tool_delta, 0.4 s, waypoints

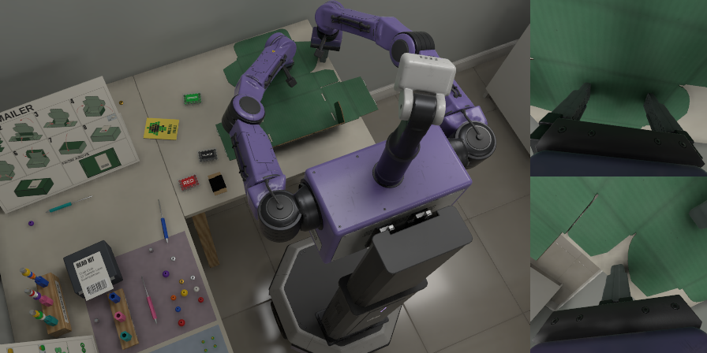R 201 1501 1103, 0 100 0, -99 0 17, 0. L 28 1503 1042, -10 96 26, -93 0 -36, 94. Base. Camera 2321, 0 91 40, 100 0 0

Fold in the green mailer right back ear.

R499510511499501500500 L504501514500501500501 B500500500
